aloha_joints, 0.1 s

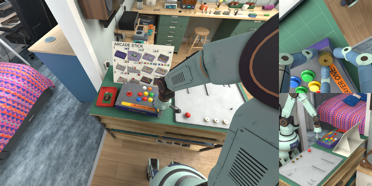R joints -21 16 128 -6 30 -90, 335 136 77, 0 0 -100, -44 90 0, 35, tips 0 -25 147, 22 13 147, -22 13 147. Torso joints 284. Base. Camera 43 219 673, 56 7 -83, 13 -99 0
[-0.373, 0.280, 2.229, -0.099, 0.516, -1.568, 0.24, 0.000, -0.025, 0.147, 0.022, 0.013, 0.147, -0.022, 0.013, 0.147, 0.284, 0.000, 0.000, 0.000]

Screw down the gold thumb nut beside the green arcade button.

[-0.372, 0.279, 2.230, -0.097, 0.515, -2.093, 0.24, 0.000, -0.025, 0.147, 0.022, 0.013, 0.147, -0.022, 0.013, 0.147, 0.284, 0.000, 0.000, 0.000]
